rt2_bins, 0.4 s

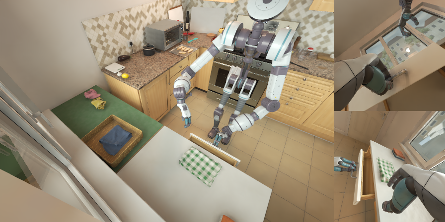R 767 -163 918, 9 0 -100, 57 82 5, 53, tips 22 21 154, 30 95 154, 6 95 154. L 670 95 685, 94 0 -34, -34 0 -94, 0, tips 21 -50 152, 28 -66 154, 7 -64 153. Base. Camera 1465 237 1859, -54 -45 -71, -62 79 -4

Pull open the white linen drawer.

0 128 128 128 128 128 128 141 128 128 128 128 128 128 128 128 128 92 128 128 128 128 128 255 128 128 128 128 129 128 128 128 128 128 128 128
